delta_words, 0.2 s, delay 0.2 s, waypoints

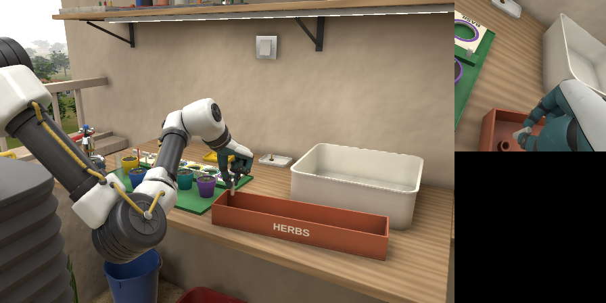R 10 376 879, 0 100 0, 73 0 68, 0, tips 15 38 124, 16 58 125, 7 45 63, -10 42 56, -22 42 51. Base. Camera 479, 0 31 95, 100 1 0

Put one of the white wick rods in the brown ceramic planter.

R right 2 down 32 near 10 cw 6t501509497i501491497m500499501r501499502l500500500 B500500500
